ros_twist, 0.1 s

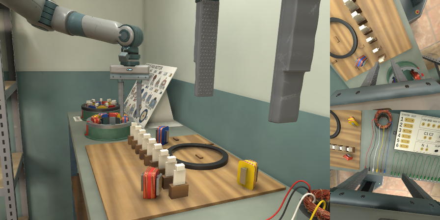R 467 -234 286, 0 0 -100, 0 -100 0, 128. L 514 415 118, 0 1 -100, -94 33 0, 44. Base. Camera 286 -477 331, 36 91 -21, 93 -37 3

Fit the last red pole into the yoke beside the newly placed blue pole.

right_twist: {linear: {x: 0.000, y: 0.000, z: 0.000}, angular: {x: 0.00, y: 0.00, z: 0.00}}
right_gripper: {position: 0.128}
left_twist: {linear: {x: -0.035, y: -0.279, z: -0.003}, angular: {x: -0.02, y: -0.03, z: -0.25}}
left_gripper: {position: 0.044}
cmd_vel: {linear: {x: 0.000, y: 0.000}, angular: {z: 0.00}}
